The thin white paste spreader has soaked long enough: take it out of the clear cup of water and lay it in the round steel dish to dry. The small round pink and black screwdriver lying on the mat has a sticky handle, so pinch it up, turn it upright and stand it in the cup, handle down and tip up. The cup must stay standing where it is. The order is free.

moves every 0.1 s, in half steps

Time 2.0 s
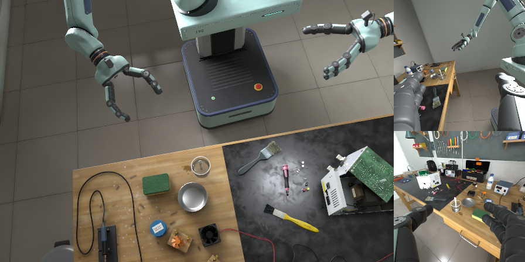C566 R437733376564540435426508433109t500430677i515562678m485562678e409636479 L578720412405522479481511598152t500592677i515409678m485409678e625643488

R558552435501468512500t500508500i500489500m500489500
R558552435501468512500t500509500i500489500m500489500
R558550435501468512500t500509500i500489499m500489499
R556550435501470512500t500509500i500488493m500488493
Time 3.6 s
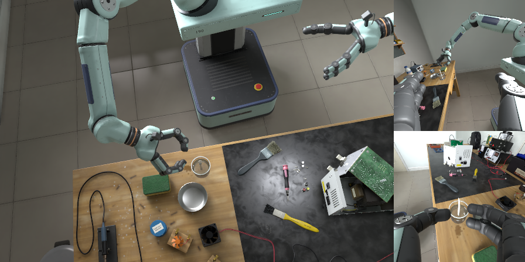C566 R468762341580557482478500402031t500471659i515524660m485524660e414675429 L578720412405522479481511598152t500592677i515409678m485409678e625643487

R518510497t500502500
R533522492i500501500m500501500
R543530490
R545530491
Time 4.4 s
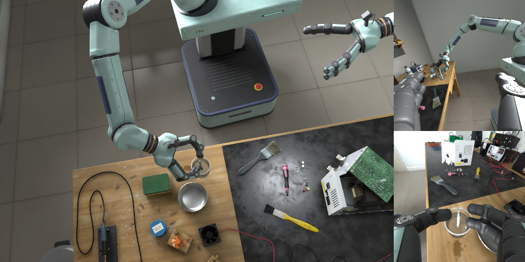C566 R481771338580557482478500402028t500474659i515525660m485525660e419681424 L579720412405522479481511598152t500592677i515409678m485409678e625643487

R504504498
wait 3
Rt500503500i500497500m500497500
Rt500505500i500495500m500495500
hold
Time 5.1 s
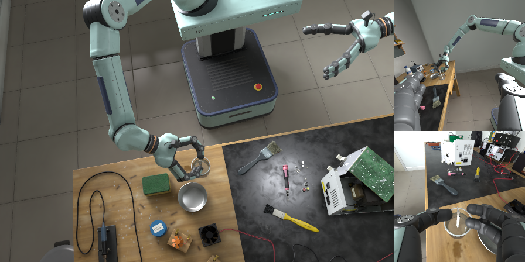C566 R482771338580557482478500402024t500476659i515523660m485523660e419681423 L578720412405522479481511598152t500592677i515409678m485409678e625643487

Rt500504500i500495500m500495500
Rt500503500i500495500m500495500
Rt500503500i500495500m500495500
Rt500503500i500495500m500495500
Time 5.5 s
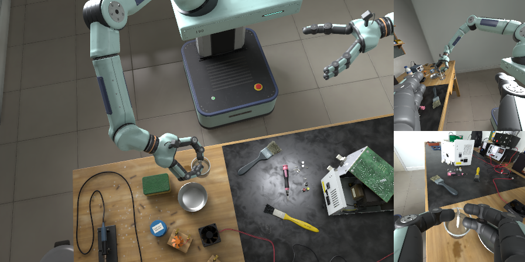C566 R482771338580557482478500402014t500480659i515517660m485517660e419681423 L578720412405522479481511598152t500592677i515409678m485409678e625643487

Rt500504500i500495500m500495500
Rt500504500i500495500m500495500
Rt500504499i500495500m500495500
Rt500504499i500495500m500495500
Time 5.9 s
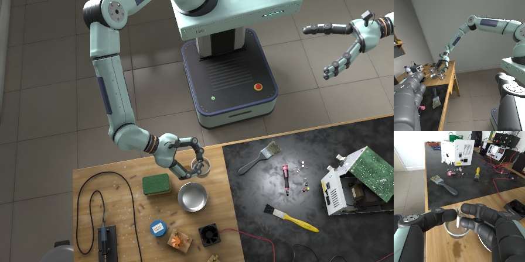C566 R482771338580557482478500402003t500485659i515511660m485511660e419681423 L578720412405522479481511598152t500592677i515409678m485409678e625643487

Rt500504500i500496500m500496500
Rt500504500i500497500m500497500
Rt500500499i500499500m500499500
Rt500501498i500498498m500498498
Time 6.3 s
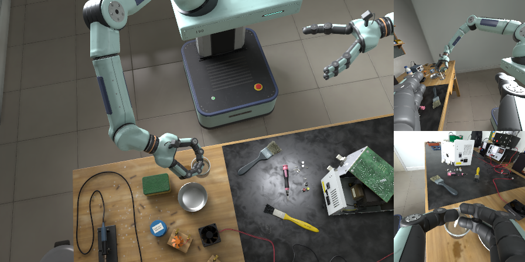C566 R482771338580557482478500402000t500487659i515508661m485509661e419681423 L578720412405522479481511598152t500592677i515409678m485409678e625643487

Rt500503497i500497497m500496497
Ri500497498
Rt500504498i500497499
hold
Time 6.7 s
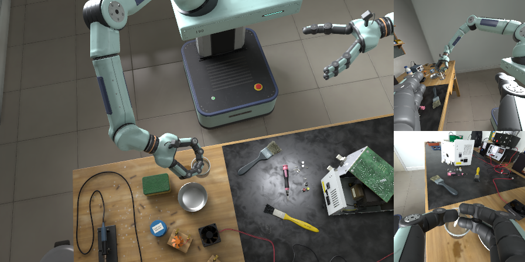C566 R482771338580557482478500402000t500487658i515508659m485508660e419681423 L578720412405522479481511598152t500592677i515409678m485409678e625643487

hold
R502480500500500502500m500496498
R502460496500500504500
R504442494500502506500
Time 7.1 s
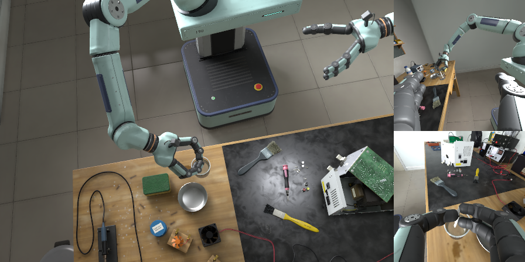C566 R482767338579558482478500402000t500487658i515507660m485508660e420678424 L578720412405522479481511598152t500592677i515409678m485409678e625643487

R504434494499502510500
R505432490499504514500
R509438486501504518500
R509464481500506526500
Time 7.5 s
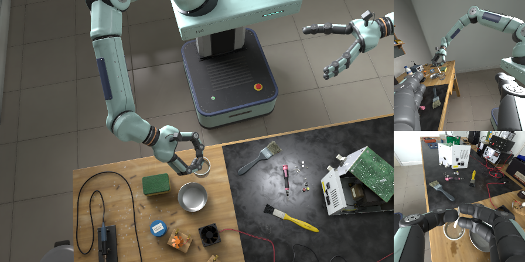C566 R483754336573565480475497403000t500487658i515508660m485508660e425667428 L578720413405522479481511598152t500592677i515409678m485409678e625643487

R509486477500508532500
R510500475500510536500
R510506473500510536500
R508510472500510536500
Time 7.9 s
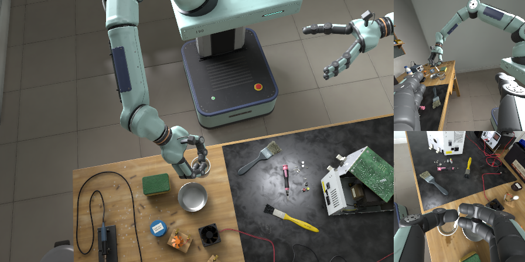C566 R484753330554581476471491405000t500487658i515508660m485508660e439660427 L579720412405522479481511598152t500592677i515409678m485409678e625643487

R508514472500510536500
R508516472500510536500
R508520472500510536500
R506526472500510536500
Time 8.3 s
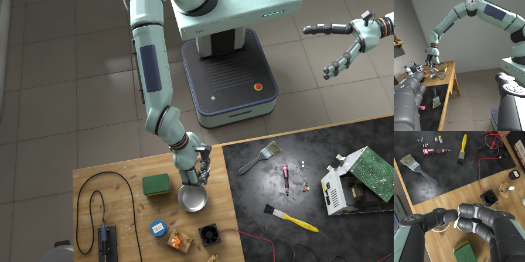C566 R485756325533591474467485407000t500487658i515508660m485508660e455659424 L578720412405522479481511598152t500592677i515409678m485409678e625643487

R504530472500510538500
R504536472498510538500
R506540472498510536500
R502546472500510536500
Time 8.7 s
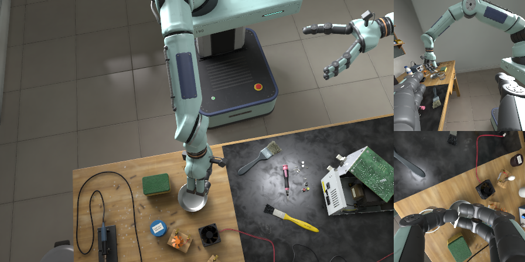C566 R485764318503596472466475409000t500487658i515508660m485508660e473666420 L579720412405522479481511598152t500592677i515409678m485409678e625643488

R500550472500510538500
R500552472500510538500
R500550474500510536500
R497546478498508530500
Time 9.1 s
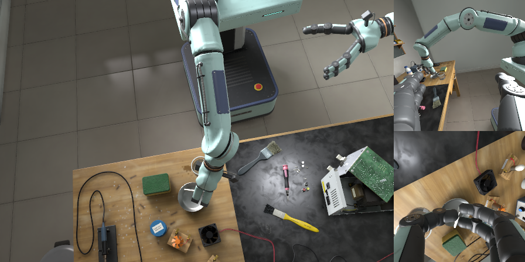C566 R484772313479594474467468411000t500487658i515508660m485508660e489684415 L579720412405522479481511598152t500592677i515409678m485409678e625643488

R497536482499506524500
R499520490499504514500
hold
hold
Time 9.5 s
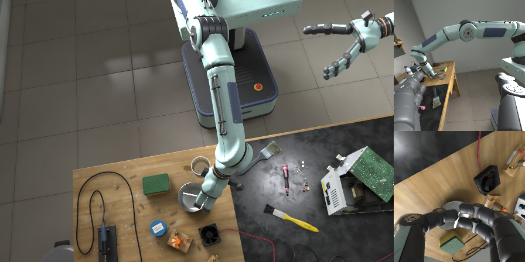C566 R483778309465590474468463413000t500487658i515508660m485508660e493696413 L579720412405522479481511598152t500592677i515409678m485409678e625643488

hold
hold
R500510500
R500520500
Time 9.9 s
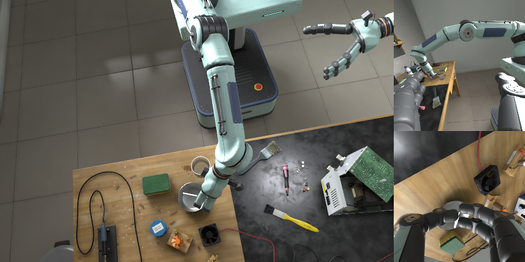C566 R483779310465590474468463413000t500487658i515508660m485508660e493696413 L579720412405522479481511598152t500592677i515409678m485409678e625643487

R500528500
R500524500
R500514500
hold
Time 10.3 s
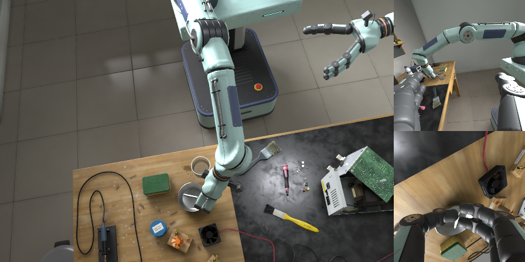C566 R483784310465590474468463413000t500487658i515508660m485508660e493699412 L579720412405522479481511598152t500592677i515409678m485409678e625643487

hold
hold
Rt500502499i500498499m500498499
Rt500499500i500499500m500499500
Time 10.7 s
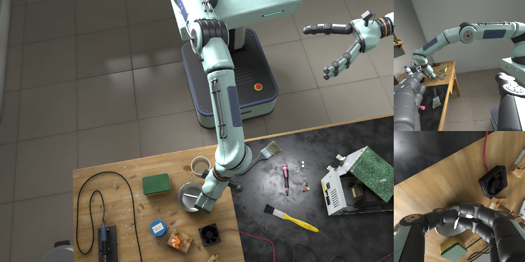C566 R483784310465590474468463413000t500487658i515508660m485508660e493699412 L579720412405522479481511598152t500592677i515409678m485409678e625643487

Ri500501500m500501500
Rt500499500
Rt500499500i500502500m500502500
Rt500498500i500502500m500502500
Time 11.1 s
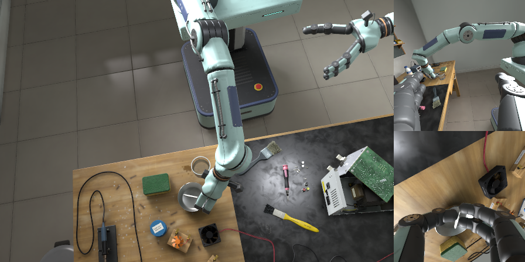C566 R483784310465590474468463413001t500486658i515509660m485509660e493699412 L579720412405522479481511598152t500592677i515409678m485409678e625643487

Rt500495500i500506500m500506500
Rt500495500i500508500m500508500
Rt500497500
hold
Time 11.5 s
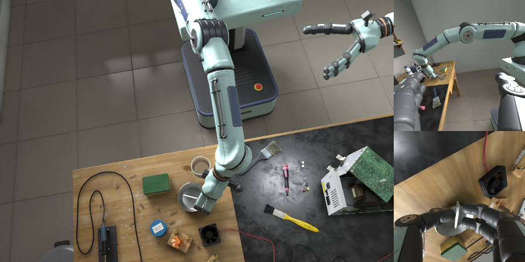C566 R483784310465590474468463413011t500481658i515515660m485515660e493699412 L579720412405522479481511598152t500592677i515409678m485409678e625643487

hold
hold
hold
hold
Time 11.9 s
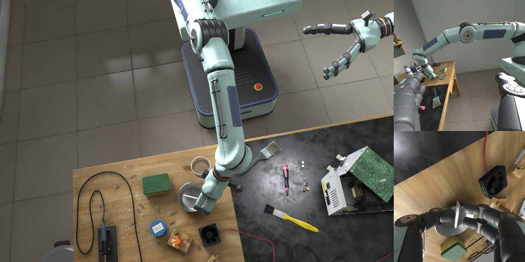C566 R483784310465590474468463413014t500481658i515517660m485517660e493699412 L579720412405522479481511598152t500592677i515409678m485409678e625643487

R500484502498500498500t500497500i500503500m500503500
R502468502494504494500t500494500i500507500m500506500
R514454505491510487500m500506500
R527456510491516481500
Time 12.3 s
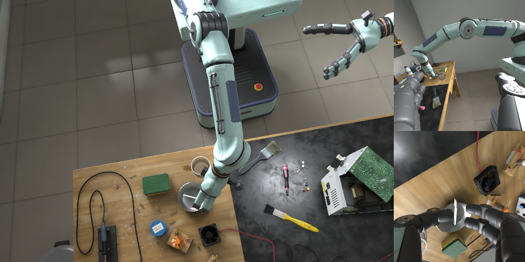C566 R484778310469591472463461415023t500476658i515522660m485522660e493691414 L579720412405522479481511598152t500592677i515409678m485409678e625643487

R543468515489520475500
R549486519490522473500
R555494519490522473500
R557494517489524475500
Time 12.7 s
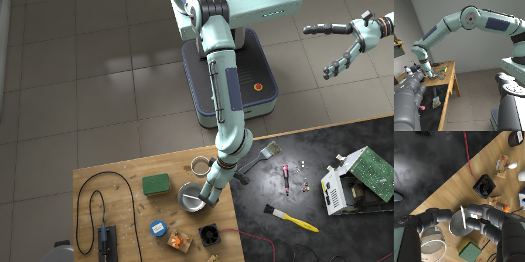C566 R495774313481593468444463426026t500475658i515524660m485524660e495680418 L579720412405522479481511598152t500592677i515409678m485409678e625643487

R559492519491524475500
R557494519494524474500
R559496519494526474500
R561498520495528476500
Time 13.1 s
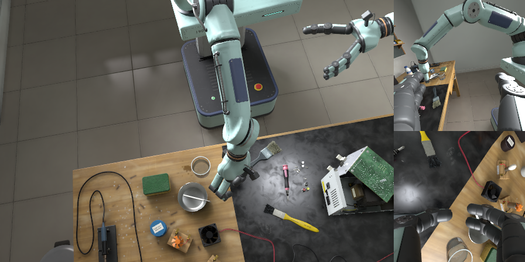C566 R506773316491593465427470438026t500475658i515524660m485524660e497674422 L579720412405522479481511598152t500592677i515409678m485409678e625643487

R565498522499528478500
R565498520501528478500
R565502520505528478500
R565504520507530480500
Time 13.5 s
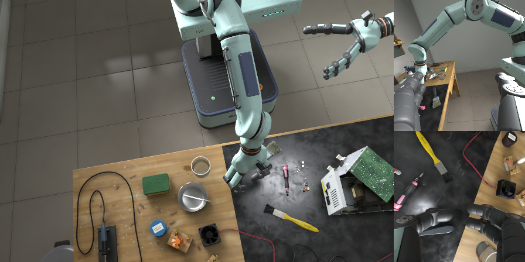C566 R522773321500594466411485458026t500475658i515524660m485524660e502674424 L579720412405522479481511598152t500592677i515409678m485409678e625643487

R567504520511530483500
R567504518513530483500
R565506518515528483500
R565506518515528485500
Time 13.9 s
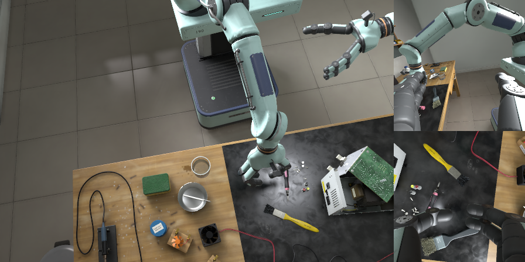C566 R536774325505597474402500478026t500475658i515524660m485524660e507680424 L579720412405522479481511598152t500592677i515409678m485409678e625643488

R569508520515528487500
R571512520517528487500
R561516516517524491500
R547516513514516495500
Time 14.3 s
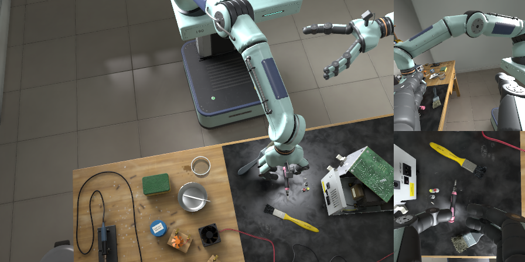C566 R551776329509598484400509499026t500475658i515524660m485524660e511693421 L579720412405522479481511598152t500592677i515409678m485409678e625643488

R530510508508508496500
hold
hold
hold
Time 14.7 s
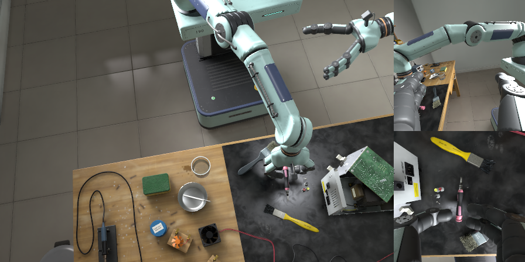C566 R555778330510599487401510503026t500475658i515524660m485524660e512700420 L579720412405522479481511598152t500592677i515409678m485409678e625643487

R500516502
R502532502
R504544502
R504546500
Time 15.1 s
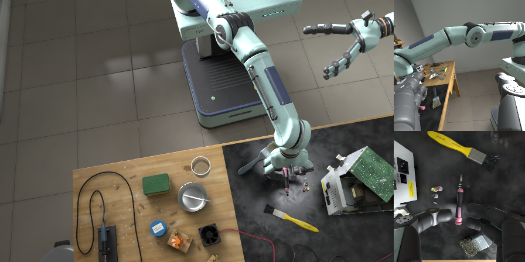C566 R555783331510599488401511503026t500475658i515524660m485524660e512703420 L579720412405522479481511598152t500592677i515409678m485409678e625643487

R502542500
R500530500
R500520498
R500514500
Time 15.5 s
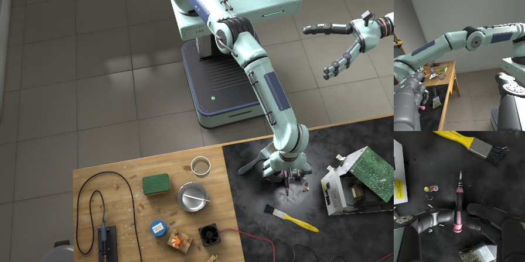C566 R555790331510599487401511503026t500475658i515524660m485524660e512707419 L579720412405522479481511598152t500592677i515409678m485409678e625643487

R500508500
hold
hold
Rt500503501i500498500m500499501
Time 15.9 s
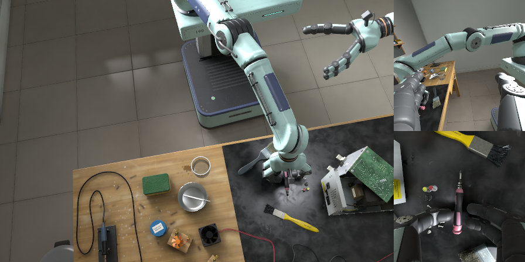C566 R555791331510599487401510503026t500475658i515524660m485523659e512707419 L579720412405522479481511598152t500592677i515409678m485409678e625643487

Rt500507501i500495500m500496501
Rt500506500i500495500
Rt500504500i500495500m500495501
Rt500497500i500495500m500495500
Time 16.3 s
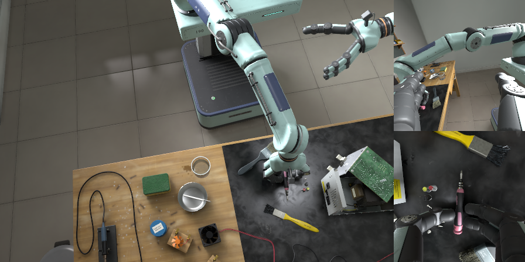C566 R555791331510599487401510503016t500480659i515519660m485520660e512707419 L578720412405522479481511598152t500592677i515409678m485409678e625643487

Ri500495500m500495500
Ri500495500m500495500
Ri500495500m500495500
Ri500495500m500495501
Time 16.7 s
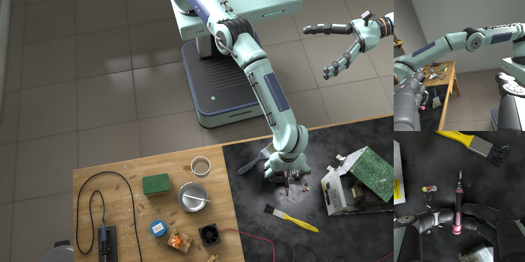C566 R555791331510599487401510503015t500477659i515514660m485516660e512708419 L578720412405522479481511598152t500592677i515409678m485409678e625643487

Ri500498500
Rt500504499i500499499m500499500
Rt500509496i500496497m500497497
Rt500512494i500493496m500494496
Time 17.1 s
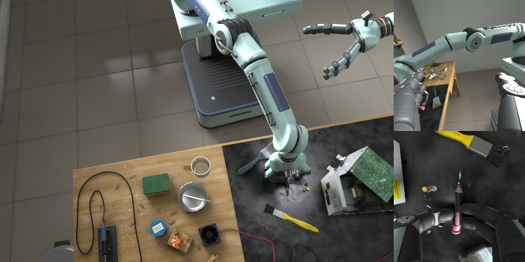C566 R555791330510599487401511503012t500478659i515512660m485514660e512707419 L578720412405522479481511598152t500592677i515409678m485409678e625643487

Rt500512494i500492495m500492496
Ri500490495m500491496
Rt500511495
hold
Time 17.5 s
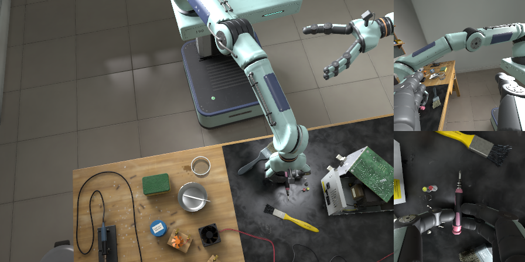C566 R555791331510599487401511503010t500480658i515512660m485513659e512707419 L579720412405522479481511598152t500592677i515409678m485409678e625643487

hold
R500494500 L487506487504496502500t500496500i500504500m500504500
R500482500500498500500 L472512472510492507500t500493500i500507500m500507500
R498458500496496500500 L456518457514488509500t500490500i500510500m500510500
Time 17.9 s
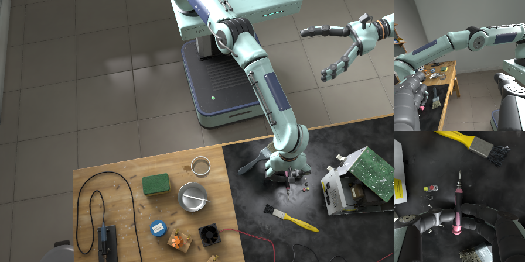C566 R555790331510599487401511503010t500480659i515512660m485513660e512706419 L577721411405521478480509597152t500590677i515412678m485412678e624644485

R494440502492494498500 L451520453514486509500t500490500i500510500m500510500
R486444503490492497500 L456516461512488509500t500491500i500510500m500510500
R474464504488490497500 L466512468510490507500t500493500i500510500m500510500
R470478506488488497500 L472512472510490505500t500494500i500510500m500510500
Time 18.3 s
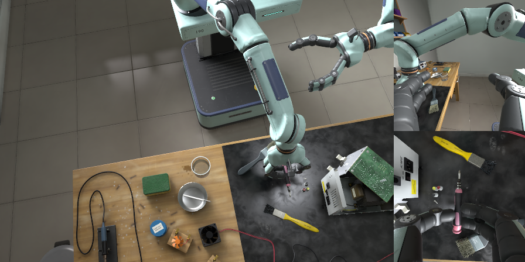C566 R552780331513597481401512496009t500480658i515512660m485513660e512687423 L566725401406517472471497596127t500576677i515427678m485427678e621646479

R467476508486488495500 L473512474508490504500t500494500i500511500m500511500
R459478508484486495500 L468512470510490507500t500494500i500511500m500511500
R451482507482484495500 L462516462512488507500t500493500i500511500m500511500
R443484511480482493500 L455518455514486509500t500492500i500511500m500511500
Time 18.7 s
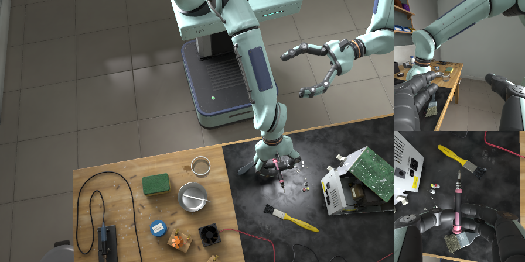C566 R544775332519594472402515484009t500480658i515512660m485513660e505670427 L560728394407516467465488593106t500569677i515440678m485440678e618648474

R435480512476480493500 L449520453516486509500t500492500i500511500m500511500
R431478512474478492500 L445520451515484511500t500491500i500511500m500511500e464514460
R429480514474478492500 L445522447517484511500t500491500i500512500m500512500
R431480512477478491500 L447522449516484509500t500491500i500512500m500512500
